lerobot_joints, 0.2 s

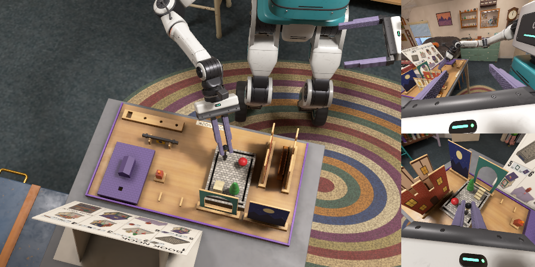R joints 49 50 -49 94 -126 55 16, 650 -263 116, 67 24 -70, 33 -94 0, 17. L joints 17 42 -2 125 113 -72 142, 364 82 296, 6 -98 -21, -99 -8 7, 128. Torso joints 342. Base. Camera 1368 -264 1550, -47 -5 -88, -7 100 -2
{"right_j1.pos": 49.5, "right_j2.pos": 50.4, "right_j3.pos": -48.9, "right_j4.pos": 94.4, "right_j5.pos": -125.7, "right_j6.pos": 54.9, "right_j7.pos": 16.4, "right_grip.pos": 13, "left_j1.pos": 16.8, "left_j2.pos": 41.6, "left_j3.pos": -2.3, "left_j4.pos": 125.5, "left_j5.pos": 113.4, "left_j6.pos": -72.0, "left_j7.pos": 142.5, "left_grip.pos": 100, "t1.pos": 341.9, "forward.pos": 0.0, "left.pos": 0.0, "turn_left.pos": 0.0}

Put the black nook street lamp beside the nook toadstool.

{"right_j1.pos": 49.7, "right_j2.pos": 50.0, "right_j3.pos": -49.2, "right_j4.pos": 93.2, "right_j5.pos": -124.7, "right_j6.pos": 55.0, "right_j7.pos": 15.1, "right_grip.pos": 0, "left_j1.pos": 16.8, "left_j2.pos": 41.6, "left_j3.pos": -2.3, "left_j4.pos": 125.5, "left_j5.pos": 113.4, "left_j6.pos": -72.0, "left_j7.pos": 142.5, "left_grip.pos": 100, "t1.pos": 341.8, "forward.pos": 0.0, "left.pos": 0.0, "turn_left.pos": 0.0}
